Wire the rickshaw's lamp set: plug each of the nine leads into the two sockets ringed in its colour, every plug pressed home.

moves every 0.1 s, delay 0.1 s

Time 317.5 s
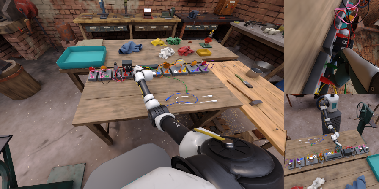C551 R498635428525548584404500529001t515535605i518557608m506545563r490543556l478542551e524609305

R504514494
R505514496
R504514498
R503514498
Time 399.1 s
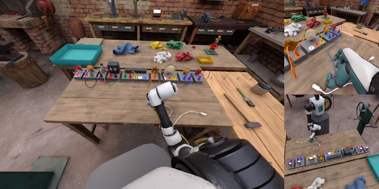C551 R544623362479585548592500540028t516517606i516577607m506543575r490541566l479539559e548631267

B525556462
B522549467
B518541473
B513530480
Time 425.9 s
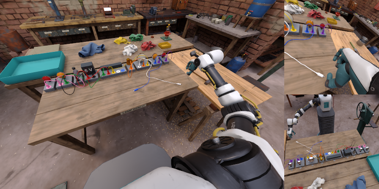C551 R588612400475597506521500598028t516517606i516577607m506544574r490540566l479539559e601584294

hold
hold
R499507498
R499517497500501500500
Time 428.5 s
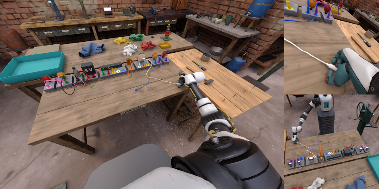C551 R584648400475597506523500597014t517526606i517566607m506544574r490540566l479539560e588603292

Rt502515494m500500497r500500497
Rt500495503i499508504m500500502r500500502l500500501
Rt499492503i498511504r500500502
Rt499491503i498512504m500500503
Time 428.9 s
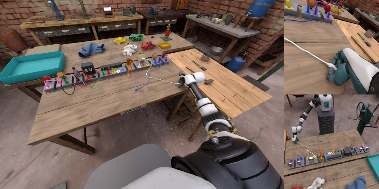C551 R584649400475597506523500597002t518534604i519559605m506544571r490540564l479539557e588603292

Ri499505501m500500503r500500501
Ri500501500
Rt500502499i500497499m500500501
Rt500507498i501493498m500500497r500500497l501500498
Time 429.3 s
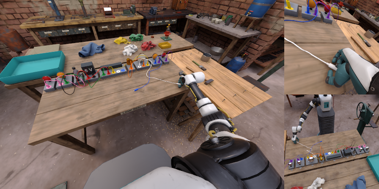C551 R584648400475597506523500597015t517526607i517568608m506543575r490540566l478539559e588603292

Rt500509497i501492497
Rt501506498i501495498m500500497r500500497l501501497
Rm500500497r500500497l501500497
Rt500499501i500500501m500500497r500500497l501500498
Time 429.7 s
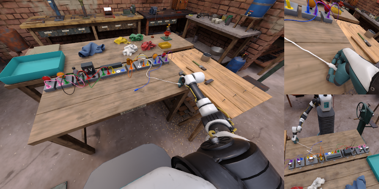C551 R584649400475597506523500597004t517533604i518561605m506543571r490540563l479539557e588603292

Rt500498502i500501502m500500497r500500497l500500498
Rt500499501i500500501m500500497r500501498
Rt500501501l500501499
Rt500501500i500499500
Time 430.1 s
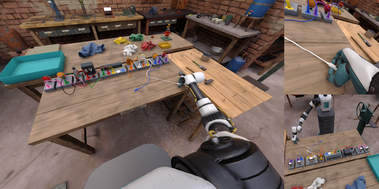C551 R584648400475597506523500597005t518533605i518562607m507543568r490540560l479540554e588603292

Ri500499500m500500501
Rt500501500r499501501l500500501
R498495498t500502499i500497499r499501500
R494489496500502500500t500503499m500501499r500501499l500500499
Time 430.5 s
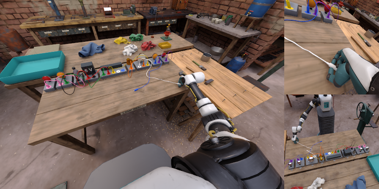C551 R584648400475597506523500597004t518533605i518561607m507543567r490541560l479540554e588603292

R486484493498505500500m500501498r500501498
R475484487495509501500t500503499i500497499m500500497r500501498l500501498
R464488482493515501500t500503499m500500497r500501498
R454492478491524501500t501504499i501496499r500501498l500501498
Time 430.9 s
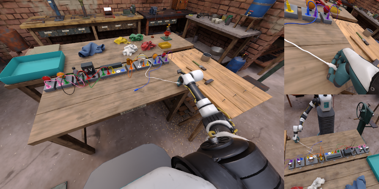C551 R579644398475597504530503595003t518534605i518560607m507544566r490542558l478541553e588604291

R449494478491531500500t501505498i501495498m500501498
R447496480492535499500t501506498i501494498
R448497484496535497500t501507497i501494497r500500499
R447498487499536496500t501508497i501493497
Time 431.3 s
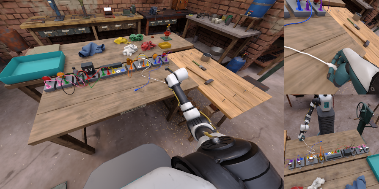C551 R558642388476597504569514571002t518535606i518559607m507545563r490543557l478542551e561618292

R446499489503536495500
R446500491506534494500t501509496i502492496
R449503493508529494500
R454506494508522495500t500507497i501493497
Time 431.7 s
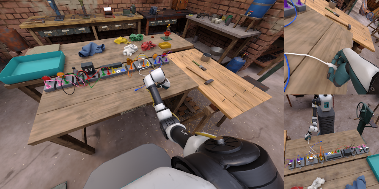C551 R537642385489598519595505530001t518536606i519559607m507545563r490543556l478542551e530620293

R464510496506515497500t500504498i500496498
R477512497504509499500t501503499i500497499
R489510498
R496505499
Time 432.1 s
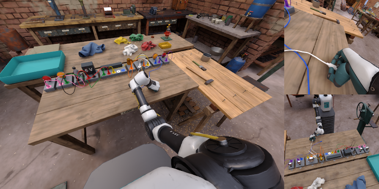C551 R525647384497596528599500510002t518535606i519559607m507545563r490543556l478542551e520618291

Rt500504498m500500501
hold
hold
Rt500502499i500498499
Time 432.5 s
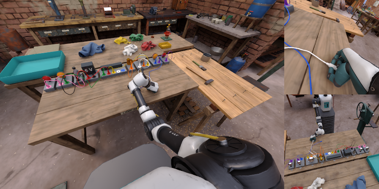C551 R524648384497596528599500511002t518535606i519559608m507545564r490543556l478542551e520618291

Rt501500500i500499500m500500499
Rt501498500i500502500
Rt500496501i500504500
Rt499491500i499509500m500499502r500499502l500499501
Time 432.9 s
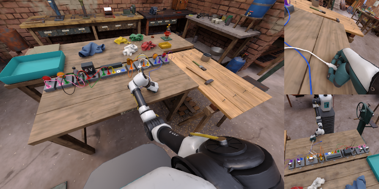C551 R525648384497596528599500511004t518534606i518561608m507545563r490543556l478542551e520618291

Rt497485501i498516499m500499506r500499504l500499504
Rt498487501i498512499l500499503
Rt499492500m500500506r500499506l501499505
Rt499497499m500500506
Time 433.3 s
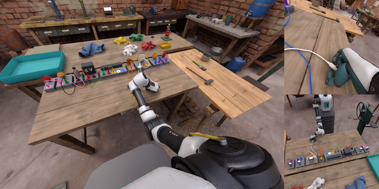C551 R525648384497596528599500511024t516520607i517575607m507544568r490542559l478541554e520618291

Rt500499499r500499505l500500503
R500497498i500500501r500500502l500500502
R500494498r500500502
R500488498m500500501l501499502
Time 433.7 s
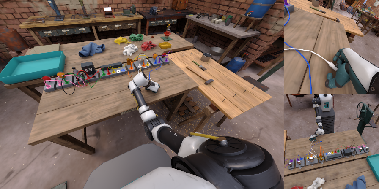C551 R525648384497596528599500511027t516518606i516576607m507544574r490541565l478540558e520618291

R499478497
R499472496
R500469495500498500500
R501472494500493500500
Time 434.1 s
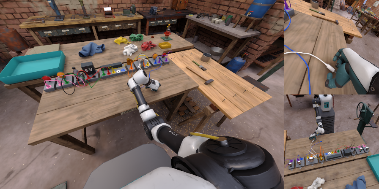C551 R525641383497596528599500511027t516518606i516576608m507544574r490541566l479539560e519617292

R502475493501484502500
R503480491501476503500
R504481490501469504500
R505484488501467504500
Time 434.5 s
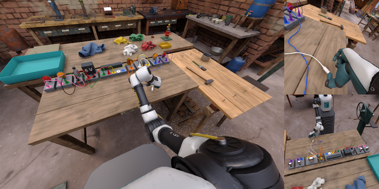C551 R525630380487596526593503536027t516518606i516576608m506544574r490541566l479539560e525622288

R505486487501465505500
R505490486500465505500
R505492486501465505500
R505495486501466505500
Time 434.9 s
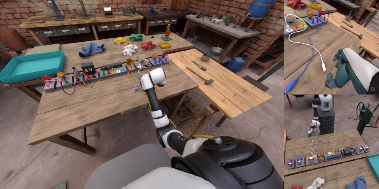C551 R527626376471594518569508572027t516518606i516576608m506544574r490541566l479539560e538625285

R504496486501467504500
R504497486500467504500
R503498486500467505500
R503499486500466506500
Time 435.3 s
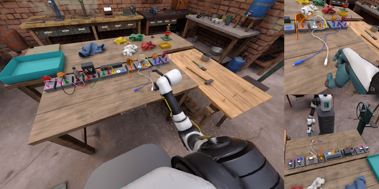C551 R528625370461592502527509596027t516518606i516576608m506544574r490541566l479539560e568622282

R503500486500466506500
R503501487500466506500
R503502488500466506500
R504502488500467506500
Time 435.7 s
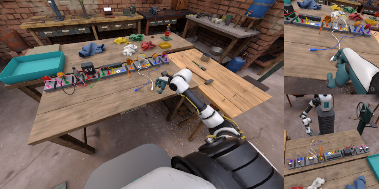C551 R529625362459589479471509595027t516518606i516576608m506544574r490541566l479539560e599598283

R504503488501467505500
R503504487501467505500
R502506486500467505500
R502507484500468505500
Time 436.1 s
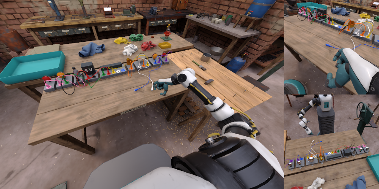C551 R531627357466587464435506575027t516518606i516576608m506544574r490541566l479539560e600595286

R503508483501471504500
R503509482501478503500
R504512482500488502500
R503511484
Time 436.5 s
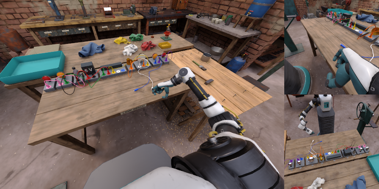C551 R532631350477585453410500544027t516518606i516576608m506544574r490541566l479539560e594600289

R502506491500499500500
hold
hold
hold
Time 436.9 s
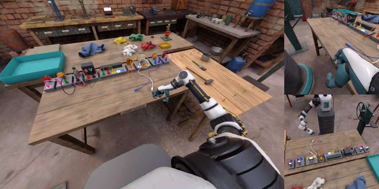C551 R533634346479585452408500540027t516518606i516576608m506544574r490541566l479539560e595600288

hold
hold
B500497503
B500490510
B500482519
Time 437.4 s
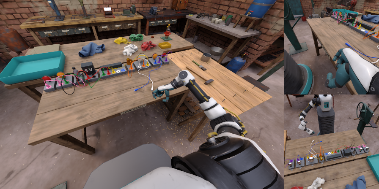C551 R534634346479585452408500540027t516518606i516576608m506544574r490541566l479539560e596600289

B501474527
B502467534
B502460540
B502456545
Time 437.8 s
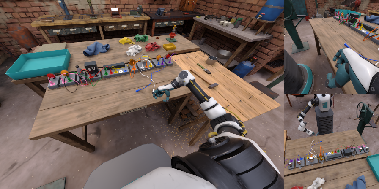C551 R534634347479585452408500540027t516518606i516576608m506544574r490541566l479539560e596600288

B503452550
B503449553
B503448554
B503447555
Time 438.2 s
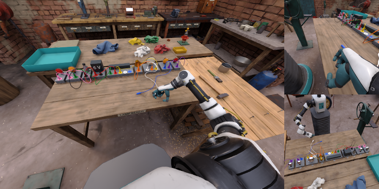C551 R534634346479585452408500540027t516518606i516576608m506544574r490541566l479539560e596600291

B504448555
B503450552
B503453549
B502458544
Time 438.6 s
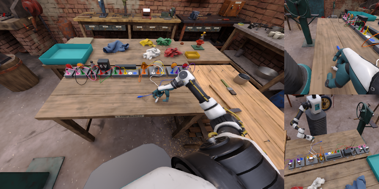C551 R533634346479585452408500540027t516518606i516576608m507544574r490541566l479539560e595600287

B502464537
R498498498 B501471531
B501477524
B500485516
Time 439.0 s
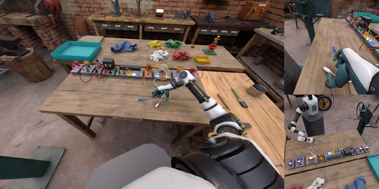C551 R533634346479585452408500540027t516518606i516576608m506544574r490541566l479539560e595600288

B500493507
hold
hold
hold
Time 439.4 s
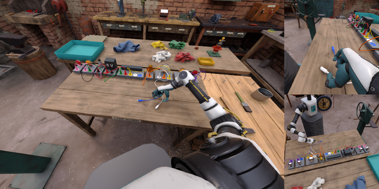C551 R533634346479585452408500540027t516518606i516576608m506544574r490541566l479539560e595600287

hold
R500507494500506500500t500502500i500496500
R498515489500512500500t501510500i500495500
R498519486500515500500t501505500i501495500
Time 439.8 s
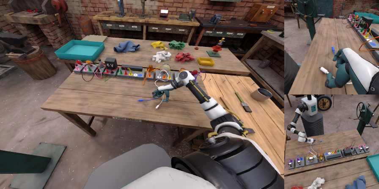C551 R533635346477585452410500543027t516518606i516575608m507544574r490541566l479539560e597599286

R497518488501515500500i501495500
R497518491500512500500i501495500
R497517493500508500500
R497514495t500503500
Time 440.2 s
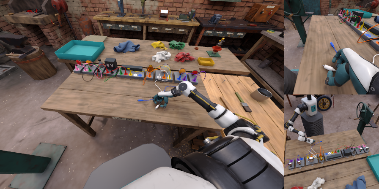C551 R532644341468585458420500560018t517523606i517568608m506544574r490541566l479539560e604595278

R497510497t501504500
R498504498t500504499i500495498m500500499r500500499l500500499
Rt500509497i501490496m500500497r500500497l500500498
Rt500510496i502489495m500500497l501500497
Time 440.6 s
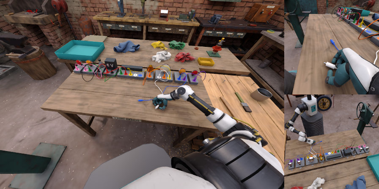C551 R531648340467585459422500562012t518527606i518564607m507544573r490541566l479539559e603598276

Rt499499501i499504502m500500502r500500501l500500501
Rt500495502i499509503m500500503
Rt500494503i498510503r499500503l500500502
Rt500495502m499500502
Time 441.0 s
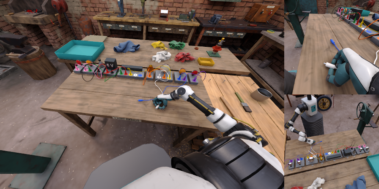C551 R531648340467585459422500562008t517530605i518563607m507544573r490540565l479539559e604598276

Rt499497502i499502501
Rt499503501i500496501m500500501
hold
R500501499t500504500i501495500
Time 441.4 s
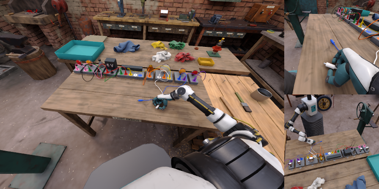C551 R531648340467585459422500562012t518528607i517566608m506543574r490540567l479539560e604598276

Rt500503500i501495500r501500500
Ri501495500
Rt499497500i500495500
Ri500495500
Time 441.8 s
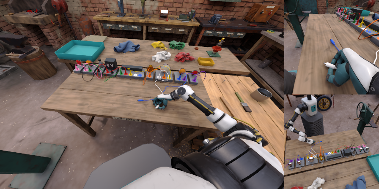C551 R531648340467585459422500562005t519531606i519560608m506543574r490540567l479539560e604598276

Ri500495500
Ri500495500
Ri500495500
Rt499501500i500499499m500500499r500500499
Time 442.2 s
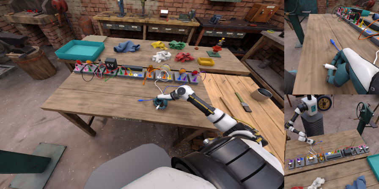C551 R531648340467585459422500562006t518529606i519556608m507543575r490540566l479539560e604598276

Rt500505499i501497498m500500497r500500497l500500498
hold
Rm500500497r500500497l501500497
Rm500500497r500500497
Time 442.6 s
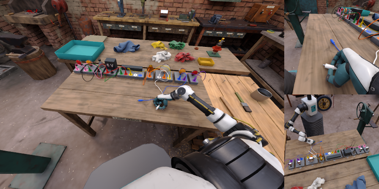C551 R531648340467585459422500562003t519531606i519555607m507544572r491540564l479539558e604598276

Rm500500497l501501497
Rm500500497r499500497
R498495501t500506498i501493497m500500497r499500497l500500498
R496488503501500499500t500510495i502489494m500500497l500500498
R490481509504499499500t500509496i502489494m500500497r500501498
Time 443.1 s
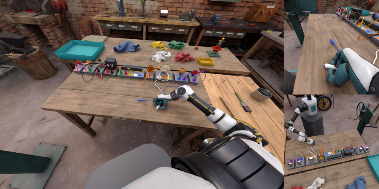C551 R531647341467585459422500562002t519532606i519556608m507544567r490540560l479540554e604597276

R483477516507497498500t500504497i502492496m500500497r500501498l500501498
R474477525512495496500t499502498i501493497r500501498
R466478533517494494500m500501498r500501498
R458481538523493493500t499503497i501492495l500501499
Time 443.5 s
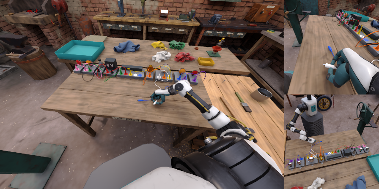C551 R525640347471590466419496559002t519533606i519556609m507544564r490541558l479540552e597603280

R453483539527491492500m500501499r500501499
R450485536530490491500t500504497i502491494r500501499l500501499
R450488532531490490500t500506496i502490494
R449490528532489490500t500507496i502489494r500501499
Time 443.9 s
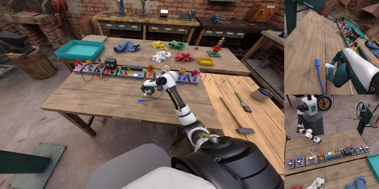C551 R505633366485599503411485543002t519533606i519556608m507545563r490542556l478542551e555622288

R450492526532489490500t500508495i503488492
R455493530532490490500t500509495i503487492
R463494538532490490500
R476494548532489491500
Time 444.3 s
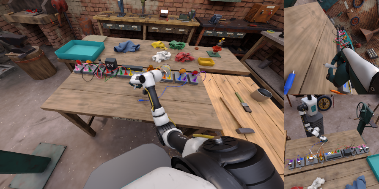C551 R486630380494590544404483522002t519533606i519556608m507545563r490543556l478542551e528623287

R491495555531489491500
R504497558529490491500
R511499556526492493500
R513501550521494495500
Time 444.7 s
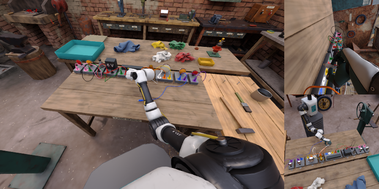C551 R483628404495566575400491501002t519533606i519556608m507545563r490543556l478542551e527617296

R512504543516496496500t500512494i503485492
R509506532510497497500
R507507522506498499500
R505505512
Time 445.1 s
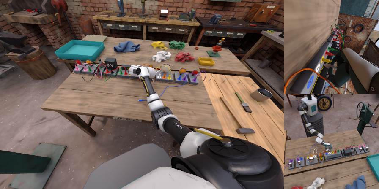C551 R486629421493550586400496494002t518533607i519555609m507545563r490543556l478542551e529609305

Rt500509495i502488493
Rt500506497i502491496
Ri501491495
hold
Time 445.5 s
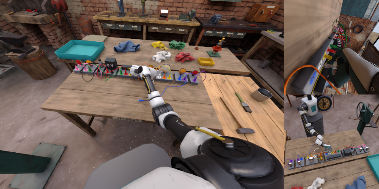C551 R487630423492549587400496493002t518533607i521556609m507545563r490543556l478542551e530609306

R501499499499500501500
R503499499496500502500
R503499499495500503500
R502500499
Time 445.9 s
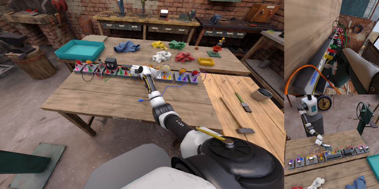C551 R487631423492551586400495493002t518533607i519556609m507545563r490543556l478542551e530608306

R500503498
R500504498
R500505498
R500505499
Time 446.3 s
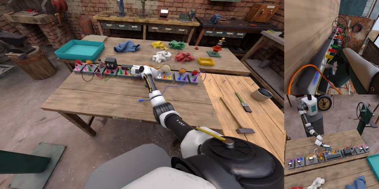C551 R488632423491553585400493494002t518533607i519556609m507545563r490543556l478542551e531608307

R501504499
Rt500507496i501489494
Rt501509495i502488493
Rt501510495i502487493
